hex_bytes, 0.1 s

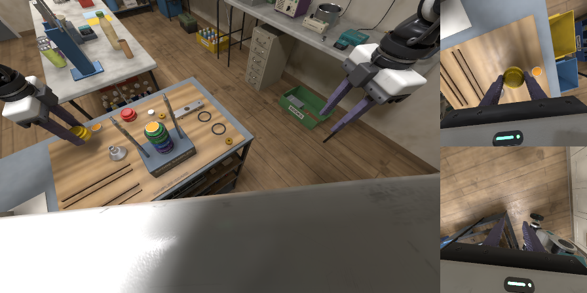R 317 324 275, 0 100 0, 18 0 -98, 50. L -466 398 276, -1 100 0, -43 0 90, 57. Base. Head -6 60. Camera 485, 0 87 50, 100 0 0

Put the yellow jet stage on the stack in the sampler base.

8008008008008008009B572A79C7468008008009D0800800800800800
